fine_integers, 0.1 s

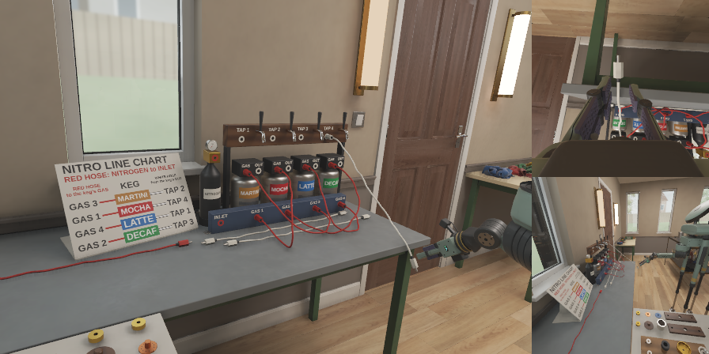R 643 -298 745, 77 -6 -63, 1 100 -7, 29. Base. Camera -3 734 1271, 83 -49 -25, -50 -87 5
64259,-29790,74500,-235,22593,-880,2939,0,0,0

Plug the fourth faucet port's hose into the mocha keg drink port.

64699,-29967,74044,-166,22629,-870,2937,16,0,-1
